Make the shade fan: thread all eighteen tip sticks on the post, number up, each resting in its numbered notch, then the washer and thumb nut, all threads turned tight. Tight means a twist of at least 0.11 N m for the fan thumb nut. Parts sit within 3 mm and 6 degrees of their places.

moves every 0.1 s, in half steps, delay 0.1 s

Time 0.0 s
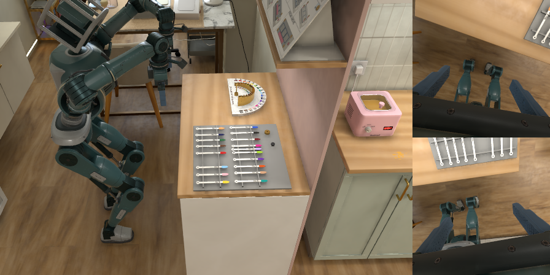C543 R462709536500600500512500401110e403671492 L460729630500600500511500401110e424685695

hold
R500496500 L500496500
R500486500e500486500 L500486500e500486500
R500474500e500472500 L500474500e500472500
R500462500e500462500 L500462500e500462500
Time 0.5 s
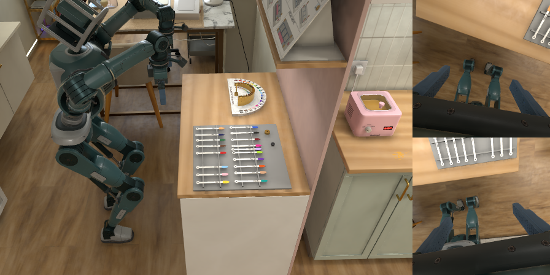C543 R462705536500600500512500401110e403668492 L461725630500600500511500401110e424682694

R500454500e500458502 L500454500e500458498
R500450500e500456502 L500450500e500456498
R500456500e500458502 L500456500e500458500
R500460500e500460500 L500460500e500460500
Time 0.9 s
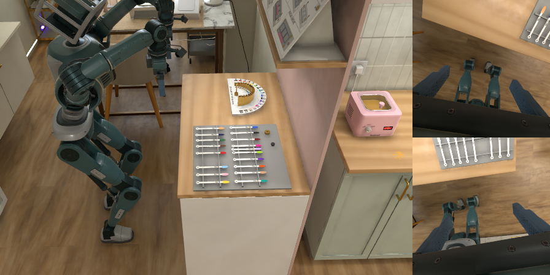C543 R462695536500600500512500401110e403658492 L461715630500600500511500401110e424672694

R500460500e500460500 L500460500e500460500
R500460500e500460500 L500460500e500460500
R500460500e500460500 L500460500e500460500
R500462500e500460500 L500460500e500460500
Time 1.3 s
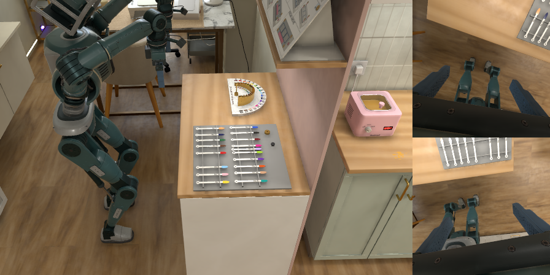C543 R462686536500600500512500401110e403649492 L460706630500600500511500401110e424664694

R500460500e500458500 L500458500e500458500
R500458500e500458500 L500460500e500458500
R500458500e500458500 L500460500e500460500
R500460500e500460500 L500460500e500460500
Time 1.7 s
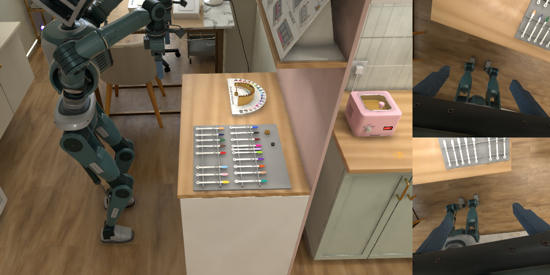C543 R462677536500600500512500401110e403640492 L460697630500600500511500401110e424654694

R500466500e500462498 L500464500e500462500
R500474500e501466496 L500474500e500466502
R500486500e501478496 L500486500e500480502
L500496500
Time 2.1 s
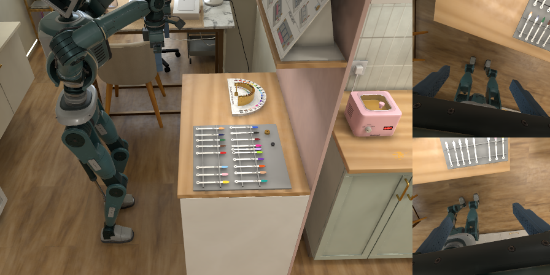C543 R462671536500600500512500401110e403633492 L460691630500600500511500401110e424647695

hold
hold
hold
B500500499
B502498494
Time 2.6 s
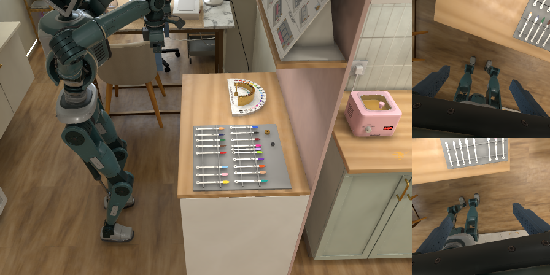C543 R462671536500600500512500401110e403633491 L460691630500600500511500401110e425647695

B506494484
B511490473
B515486463
B518483454
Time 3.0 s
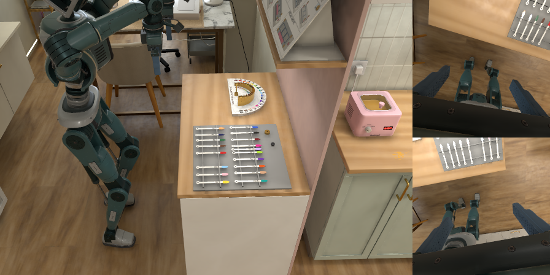C543 R461671525500600500504500400110e399633485 L467691619500600500504500400110e436647686

B521479446
B524477438
B526474432
B527472428
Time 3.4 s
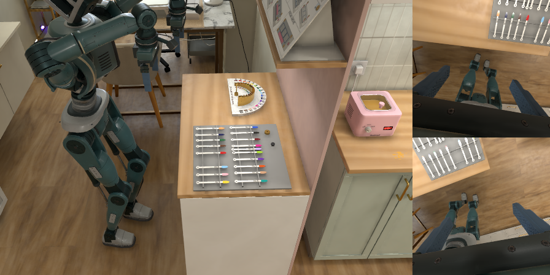C543 R457671499500600500486500401110e388633470 L480691589500600500485500401110e462647661

B528471424
B529470422
B529470421
B529470422
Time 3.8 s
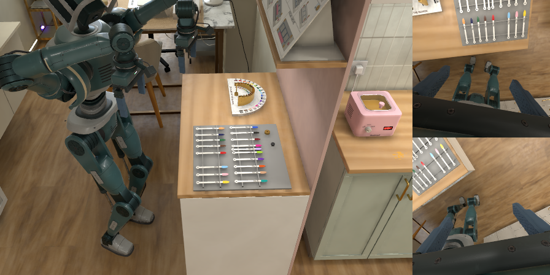C543 R443671467501600500463500407110e370633455 L487691549500600500462500407110e487647623

B528472426
B527473430
B524475435
B522478441
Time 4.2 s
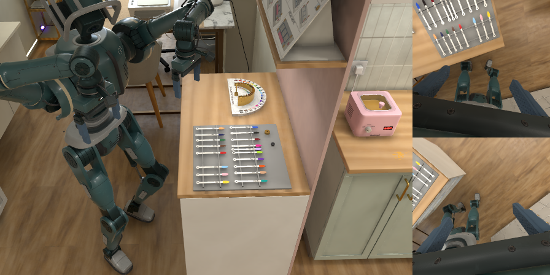C543 R425671440501600500443500418110e351633445 L486691511500600500443500418110e501647584

B519481449
B516484458
B513488468
B509492478
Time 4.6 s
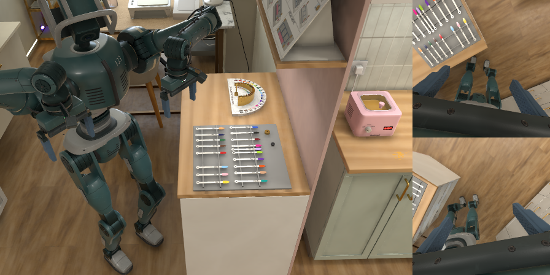C543 R411671426501600500433501426110e339633441 L480691489500600500432500426110e506647559

B504496488
hold
hold
hold
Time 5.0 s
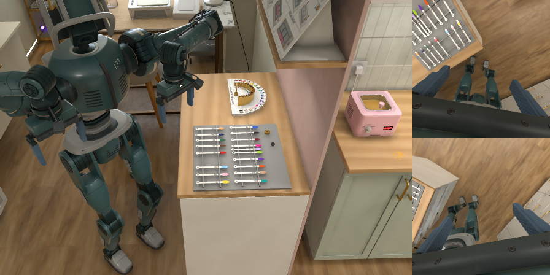C543 R408671425501600500431500427110e337633441 L479691486500600500431500428110e506647555

hold
hold
hold
hold
E502500
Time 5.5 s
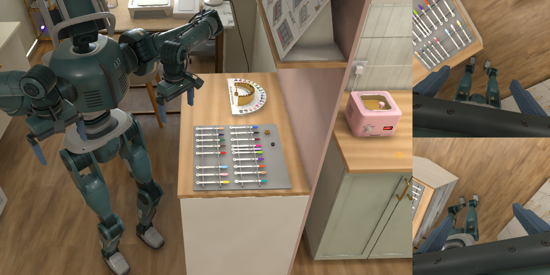C543 R408671425501600500431500427110e337633441 L479691486500600500431500428110e506647555

E516501
E541502
E574504
E605506
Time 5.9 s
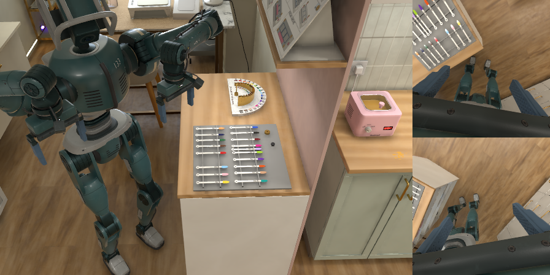C543 R408671425501600500431500427110e337633441 L479691486500600500431500428110e506647555

E629507
E643508
E645508
E635508
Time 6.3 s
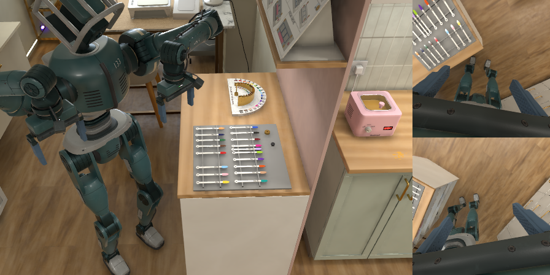C543 R408671425501600500431500427110e337633441 L479691486500600500431500428110e506647555

E614507
E583505
E548503
hold
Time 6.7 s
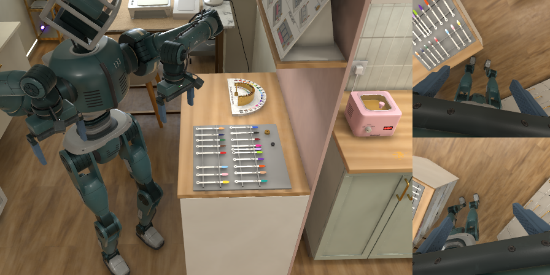C543 R408671425501600500431500427110e337633441 L479691486500600500431500428110e506647555

hold
hold
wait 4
L500502500
L502504498500500502500
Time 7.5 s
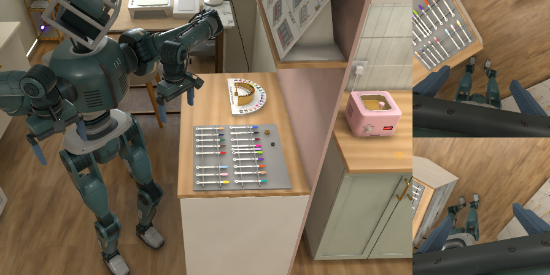C543 R408671425501600500431500427110e337633441 L479691486500600500431500428110e506647555

L504508496498500504500e510516501
L504512496495500508500e514526501
L507514495495502510500e516530504
L511518493495502510500e518538502
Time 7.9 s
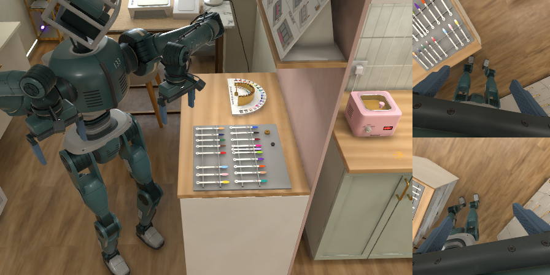C543 R408671425501600500431500427110e337633441 L480693485496600498431495428110e509652556

L513522493495500512500e522546504
L517528496493498513500e523554508
L519532496493496513500e523560510
L522534496493494513500e521564512
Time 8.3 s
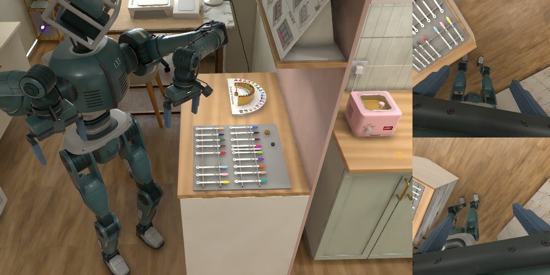C543 R408671425501600500431500427110e337633441 L483698484487599493432486428110e513664557

L528538497490494515500e520572518
L534544499490492515500e518574524
L540548506492488515500e515578532
Re502498500 L543552510492486515500e510578535
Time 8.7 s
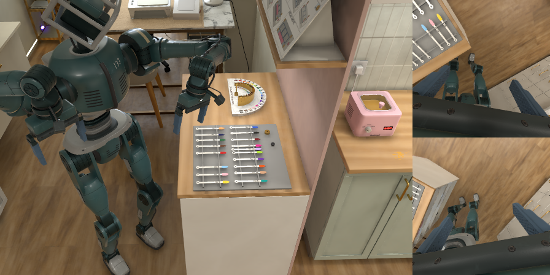C543 R408671425501600500431500427110e337633441 L490707484477596485438474426110e517680562

L549558515493484513500e506578541
L554564522493482511500e501578548
L557566530495478510500e496572554
L558570538497478506500e490570555
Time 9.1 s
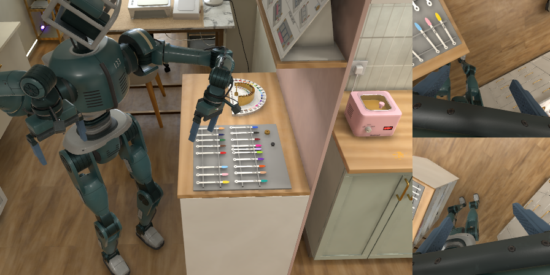C543 R408671425501600500431500427110e337633441 L501720488470592477452464420110e518697573

L559574548500476504500e486566559
L561576556504476502500e482558562
L562576567506476501500e479550564
L561574575506476499500e475544568
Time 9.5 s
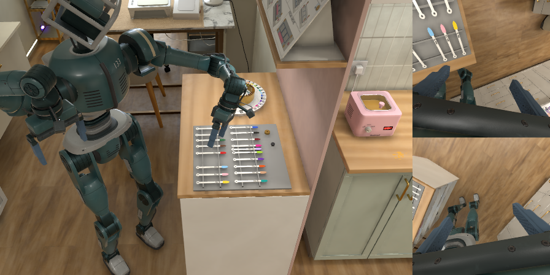C543 R408671425501600500431500427110e337633441 L514737499472592472468463413110e514710586

L558572580508476497500e473536566
L554568586513476493500e473524564
L549562589515478491500e474518560
L545554591515480491500e474512558
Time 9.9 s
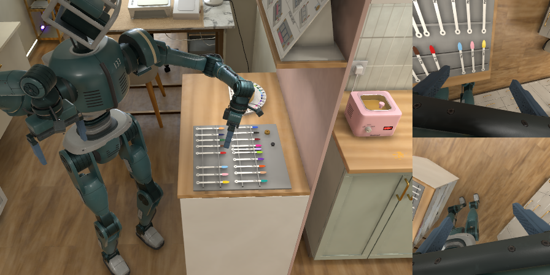C543 R408671425501600500431500427110e337633441 L527752518480595475484471406110e508716600

L541548591515484491500e474506554
L537542588515486491500e477500550
L534534584517488490500e479496544
L530526579517488490500e482494538
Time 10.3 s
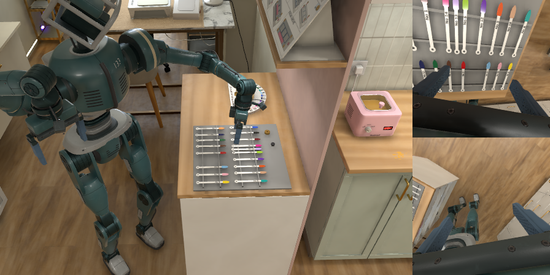C543 R408671425501600500431500427110e337633441 L535762538488598483494482402110e503716612

L525520573515490491500e482492534
L522516565513494491500e485490531
L518512556513494491500e487490525
L515508546511496493500e490492519
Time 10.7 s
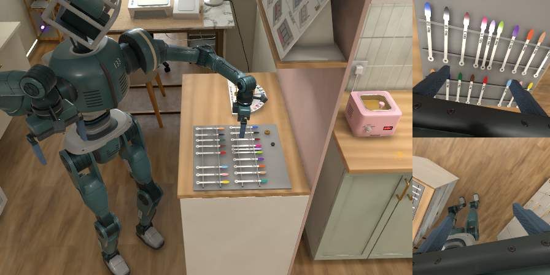C543 R408671425501600500431500427110e337633441 L541766553496600493499493400110e499714618

L512504537509498495500e492492515
L509504527506498497500e495494512
L506502517504498498500e497496506
L503502510
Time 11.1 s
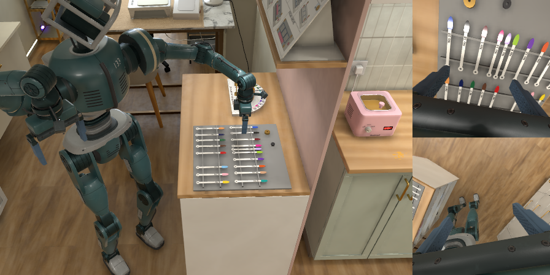C543 R408671425501600500431500427110e337633441 L543767560500600499501499400110e498713621

L500500504
hold
hold
hold
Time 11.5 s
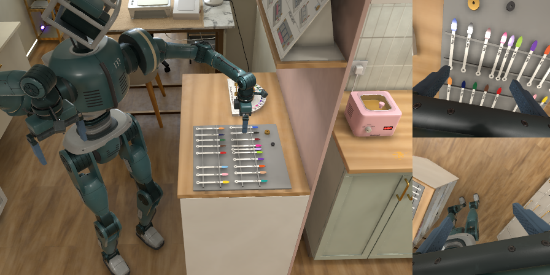C543 R408671425500600500431500427110e337633441 L543767561500600500501500400110e498713621

L500520498500500498460
L500544498502500498460
L498566500502500500460
L500574498500500500460
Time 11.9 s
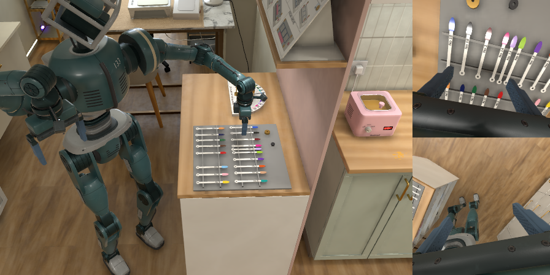C543 R408671425501600500431500427110e337633441 L543776561500600500501500400088e497716620

L498566500500500500460
L500544500500500500460
L500522500500502500460
hold
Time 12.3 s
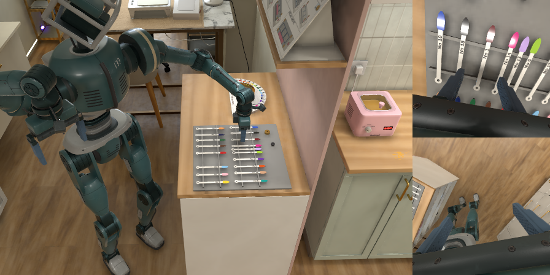C543 R408671425501600500431500427110e337633441 L543786561500600500501500400052e495721618

hold
hold
hold
L500508500500498500490
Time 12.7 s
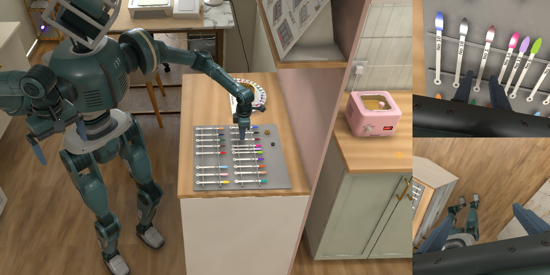C543 R408671425501600500431500427110e337633441 L543786561500600500501500400030e495721618

L500516500
L498520500500500500500
L498520500
L500516502
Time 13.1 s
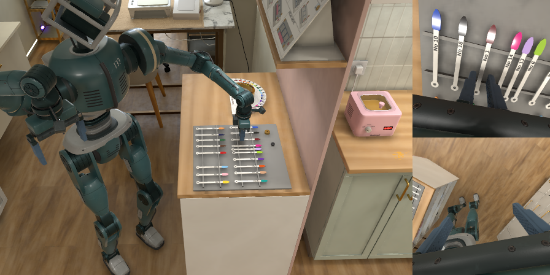C543 R408671425501600500431500427110e337633441 L543790561500600500501500400020e495723617

L502512502
L500508500
hold
hold
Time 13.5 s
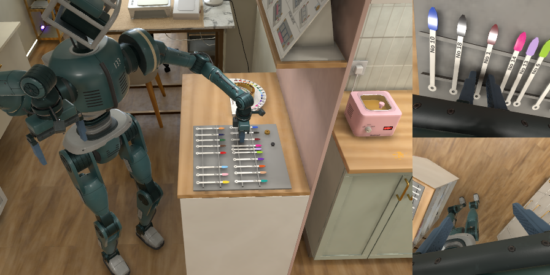C543 R408671425501600500431500427110e337633441 L543792561500600500501500400020e494724617

L500500500500500500480
hold
hold
hold
hold
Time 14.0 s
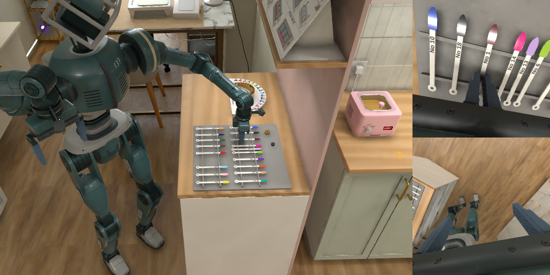C543 R408671425501600500431500427110e337633441 L543792561500600500501500400007e494724617

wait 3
L500482504500498500500
L501464510500496500500
L501448530500488500500
L499442550500478500500
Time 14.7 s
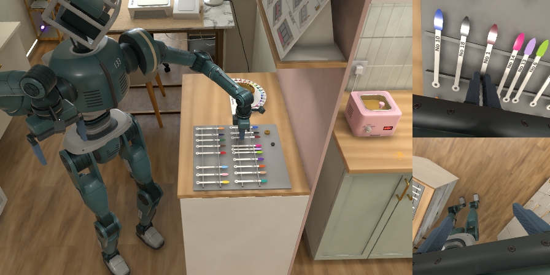C543 R408671425500600500431500427110e337633441 L543787563500600500504500400007e495719621

L500448562500472500500
L501458566500470500500e487436549
L501464570500468502500e475460544
L500468574500466502500e462492538
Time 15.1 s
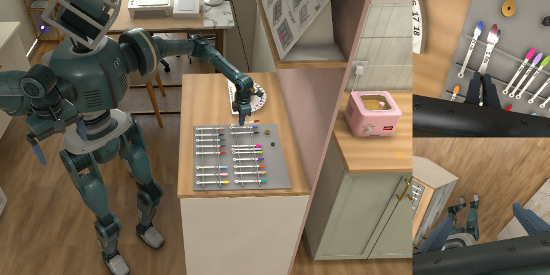C543 R408671425500600500431500427110e337633441 L543776576501600500525500403007e491706631

L500474578500466500500
L502478581502464500500
L502482581502464500500
L500486582502464500500
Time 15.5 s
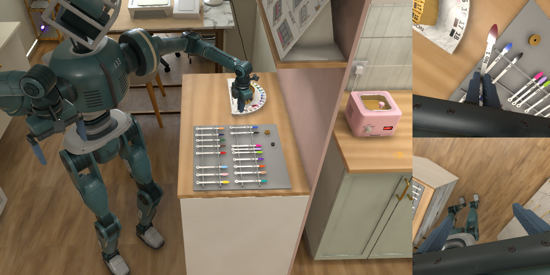C543 R408671425501600500431500427110e337633441 L543770593500600500549500413007e481711638

L498490582502464500500
L500492580502464500500
L500494578500464500500
L500496578500464500500
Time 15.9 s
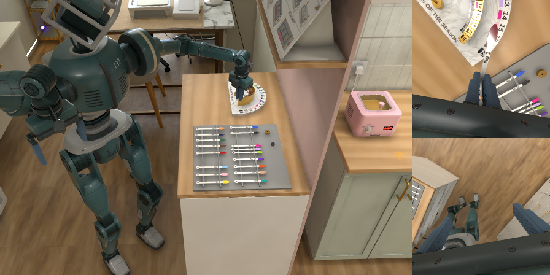C543 R408671425501600500431500427110e337633441 L543767611500600500571500430007e473715640

L500498578502466500500
L500500578502466500500
L502502579500464500500e487498507
L500502578500464500500
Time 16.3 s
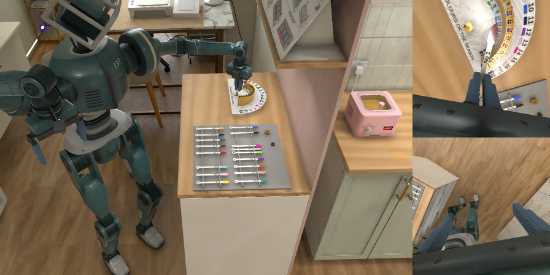C543 R408671425501600500431500427110e337633441 L543767629500600500587500452007e468716642

L500502576502464500500
L500504578502464500500
L500504574500468500500
L501506566500470500500
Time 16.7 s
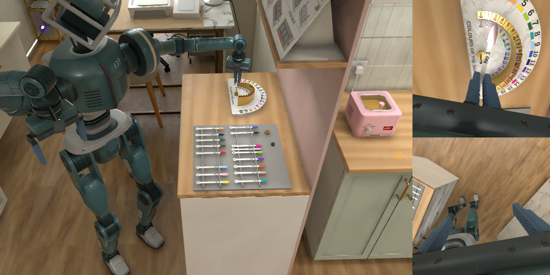C543 R408671425501600500431500427110e337633441 L543768646500600500597500477007e468716642

L501506550502476500500
L501504534502484500500
L502502520500492500500
L501504510500496500500
